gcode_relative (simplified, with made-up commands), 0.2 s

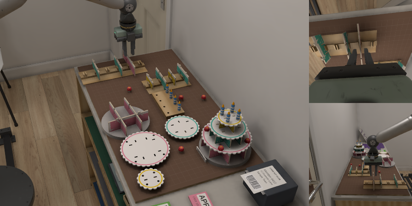R 728 -5 97, 0 0 -100, 100 -1 0, 23. Base. Camera 274 -1447 1004, 29 73 -62, 93 -36 1

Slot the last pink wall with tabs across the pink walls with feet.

G91 G1 X-0.6 Y-0.1 Z-4.6
